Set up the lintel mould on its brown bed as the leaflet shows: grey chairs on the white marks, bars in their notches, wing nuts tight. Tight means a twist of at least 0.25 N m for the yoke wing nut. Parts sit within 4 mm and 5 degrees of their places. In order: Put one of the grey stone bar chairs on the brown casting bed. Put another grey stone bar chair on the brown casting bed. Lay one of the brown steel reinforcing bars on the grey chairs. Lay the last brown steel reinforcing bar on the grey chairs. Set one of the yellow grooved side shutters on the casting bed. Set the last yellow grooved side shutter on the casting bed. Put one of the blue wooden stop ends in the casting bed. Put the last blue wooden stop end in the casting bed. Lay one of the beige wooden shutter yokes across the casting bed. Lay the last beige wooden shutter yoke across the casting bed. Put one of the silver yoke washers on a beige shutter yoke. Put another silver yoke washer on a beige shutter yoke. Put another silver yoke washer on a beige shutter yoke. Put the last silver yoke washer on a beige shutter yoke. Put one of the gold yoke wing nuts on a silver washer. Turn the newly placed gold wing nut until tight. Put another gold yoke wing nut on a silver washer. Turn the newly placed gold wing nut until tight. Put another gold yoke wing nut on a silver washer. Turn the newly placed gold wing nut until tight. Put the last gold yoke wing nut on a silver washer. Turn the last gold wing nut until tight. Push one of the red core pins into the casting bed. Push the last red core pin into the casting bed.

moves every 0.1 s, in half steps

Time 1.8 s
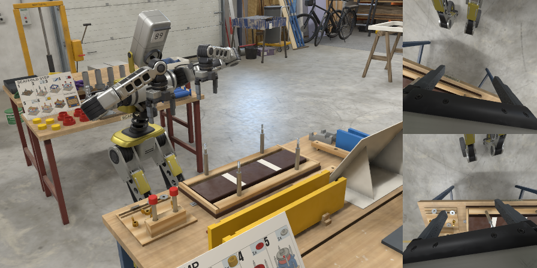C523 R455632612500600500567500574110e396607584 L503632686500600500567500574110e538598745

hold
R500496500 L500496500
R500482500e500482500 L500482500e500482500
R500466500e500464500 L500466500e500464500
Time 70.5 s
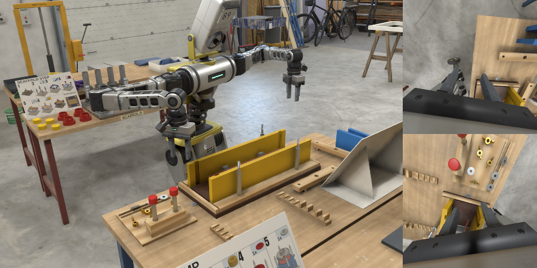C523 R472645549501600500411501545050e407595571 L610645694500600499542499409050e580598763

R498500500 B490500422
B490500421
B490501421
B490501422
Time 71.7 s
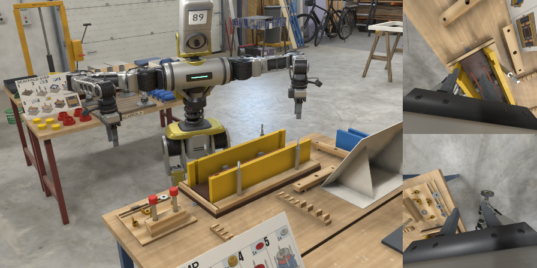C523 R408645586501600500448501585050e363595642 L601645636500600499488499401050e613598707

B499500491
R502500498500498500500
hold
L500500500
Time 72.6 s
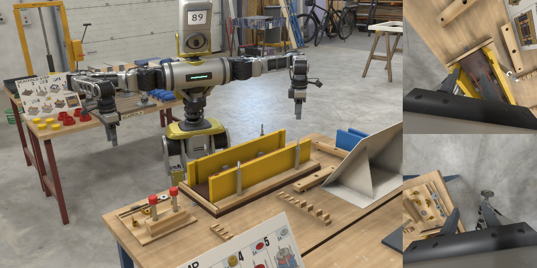C523 R407645587501600500448501586050e362596644 L602645635500600499485499401050e613598707

L564526515500524500500
L586534519500532500500
L604538523500538500500
L612542525500540498500
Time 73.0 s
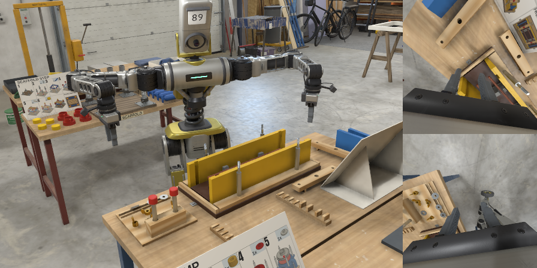C523 R407645587501600500448501586050e362596644 L619652639499600500463499407040e611597711

L614544524500542498500e502502498
L616544524500544498500e508506488
L616542522498544498500e512504478
L614542524498542498500e516502470
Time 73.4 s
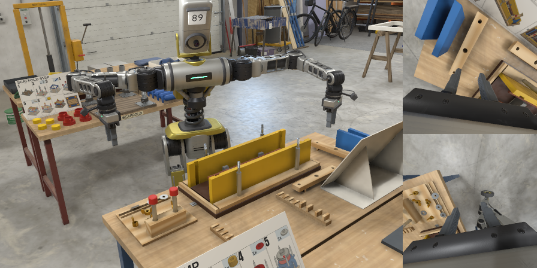C523 R407645587501600500448501586050e362596644 L641660643499600500439500421040e612598708

L608540523500540498500e517502462
L598536519500536498500e517504454
L574528513500528498500e513504460
L548518509500518498500
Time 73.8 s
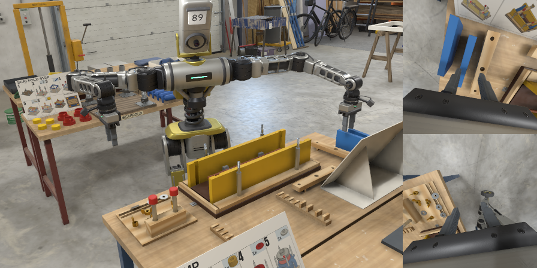C523 R407645587501600500448501586050e362596644 L665669649500600500419500442040e616599699

L524508504500510498500
hold
hold
hold
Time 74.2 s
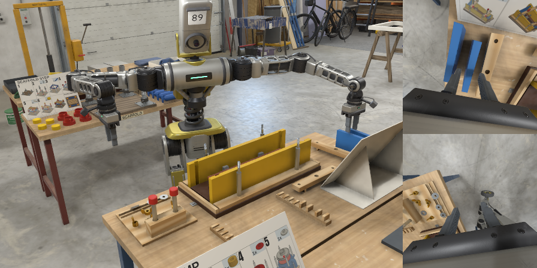C523 R407645587501600500448501586050e362596644 L668670649500600500416500446040e616599697

hold
hold
hold
L500514498498500500500
L500530496
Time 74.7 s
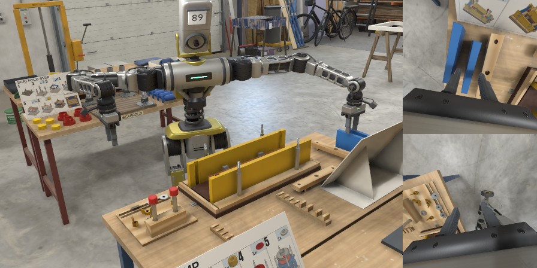C523 R407645587501600500448501586050e362596644 L668671649501600499416500445040e616599697

L500544498
L502550498
L500542500
L500528500
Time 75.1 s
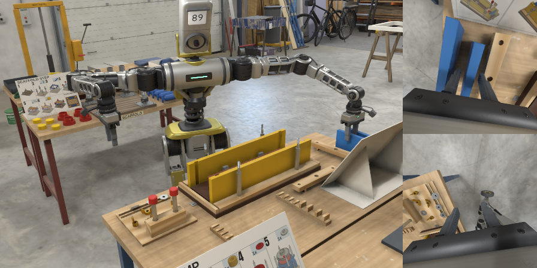C523 R407645587501600500448501586050e362596644 L668681649500600499416500446040e617600693

L500512500
hold
L500500500
hold
L500500500500500500460
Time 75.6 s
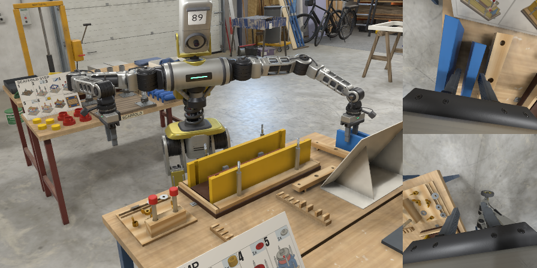C523 R407645587501600500448501586050e362596644 L668682648500600499416500445040e617600693

hold
hold
hold
L500498500
L498482500
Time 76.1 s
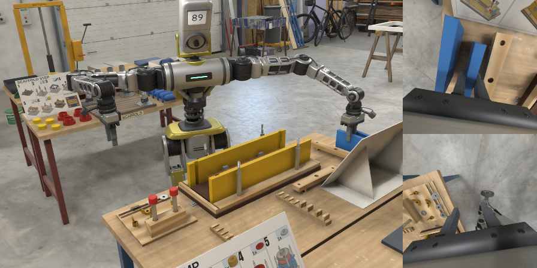C523 R407645587501600500448501586050e362596644 L668682648500600499416500446017e617600693

L494462498
L474444494
L450434489
L420436479500498500500e485494552
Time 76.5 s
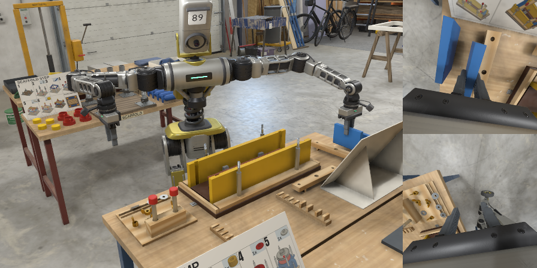C523 R407645587501600500448501586050e362596644 L662672647501600499416500446017e616598700

L396442471e483498548
L386446470e485500540
L382446470500498502500e488500528
L382448470e492502516
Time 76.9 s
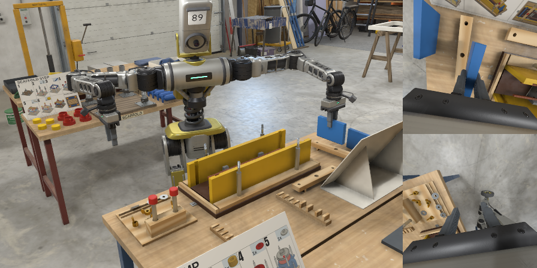C523 R407645587501600500448501586050e362596644 L639659641501600499417500444017e612598709

L382448470500498502500
L380448470
L380450468500498502500
L384464468
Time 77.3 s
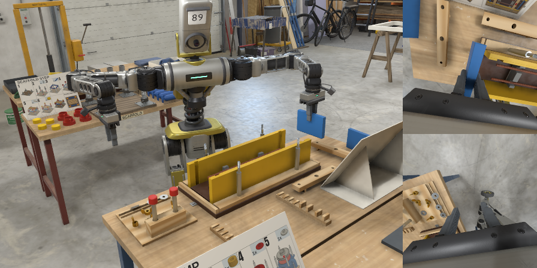C523 R407645587501600500448501586050e362596644 L613648635501600499418500443017e613598708

L392480469500498502500
L414496477
L442504485
L470504492
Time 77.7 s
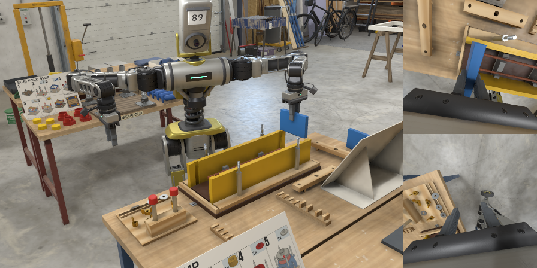C523 R407645587501600500448501586050e362596644 L596646631501600499418500442017e616597700

hold
hold
hold
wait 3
L500506500
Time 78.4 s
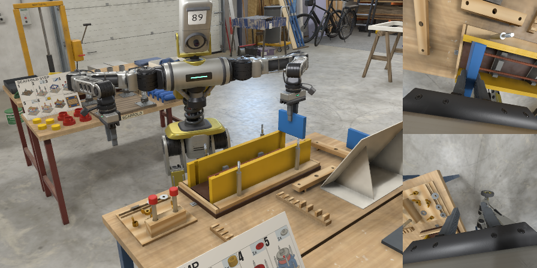C523 R407645587501600500448501586050e362596644 L594646630500600499418500442017e616597699

L500512500
L500514500
L500512500
L500508500
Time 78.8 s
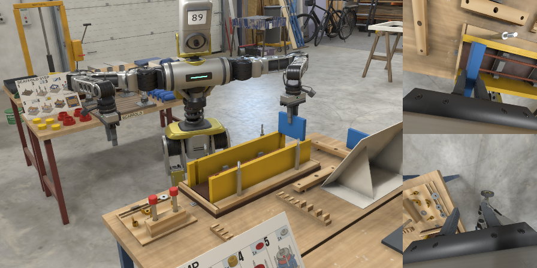C523 R407645587501600500448501586050e362596644 L594649630501600499418500442017e616597699

hold
hold
hold
L498514500
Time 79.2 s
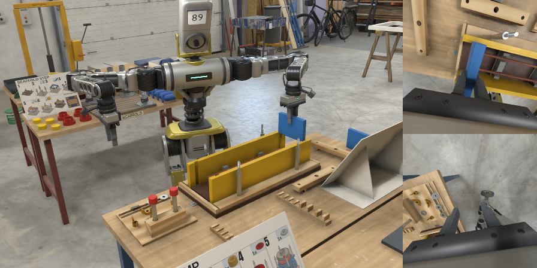C523 R407645587501600500448501586050e362596644 L594650630501600499418500443017e616597699

L498532500
L500544500
L500550498
L498554500
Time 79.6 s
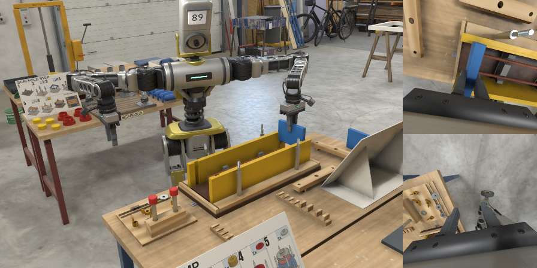C523 R407645587501600500448501586050e362596644 L594660630501600499418500443017e616597699

L498556500
L500554500
L500548498
L498536500
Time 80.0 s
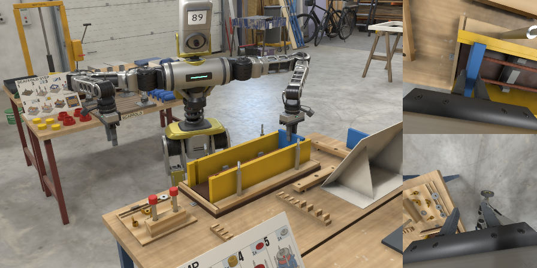C523 R407645587501600500448501586050e362596644 L594671630500600499418500443017e617598697

L498524500
L498512500
hold
hold
L500504500500500500514
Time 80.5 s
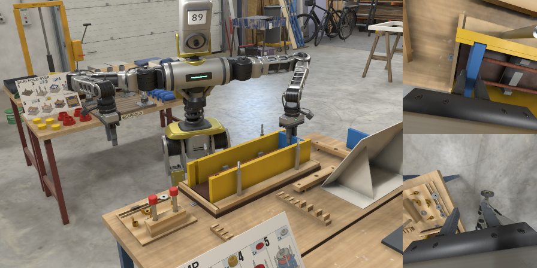C523 R407645587501600500448501586050e362596644 L594673630501600499418500443017e617598696

hold
hold
hold
L500488500
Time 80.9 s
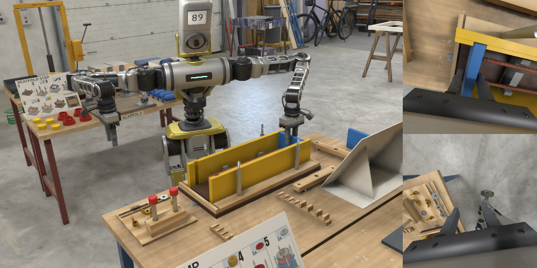C523 R407645587501600500448501586050e362596644 L594674630501600499418500443032e617598696

L500472500
L502452500500500500508
L506432502
Re498500500 L520432506e492502524
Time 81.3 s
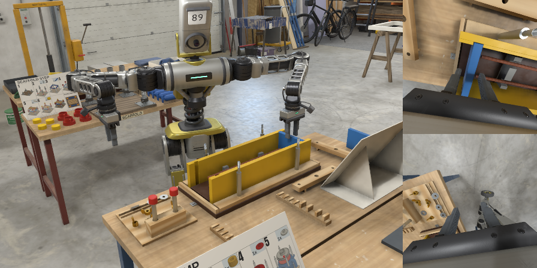C523 R407645587501600500448501586050e362596644 L594664630501600499418500443040e616597699

L542454511e490502530
L570482517500502502500e488500534
L596506523502504502500e488500534
L612516527500504500500
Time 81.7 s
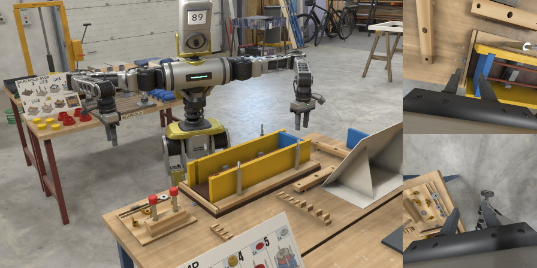C523 R407645587501600500448501586050e362595644 L606658633500600499417499444040e614598706

L618520530500504500500
L620520530
L620520528500504498500
L620520528500504498500
